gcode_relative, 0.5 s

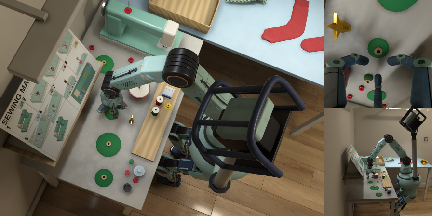R 433 49 48, 1 0 -100, 100 6 0, 46, tips 0 -31 133, 27 16 132, -27 16 132. Base. Camera 233 579 1637, -1 -36 -93, -93 -35 14

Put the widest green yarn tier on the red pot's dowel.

G91 G1 X0.7 Y0.2 Z-7.0 A0.0 B0.0 C0.0 S46.2
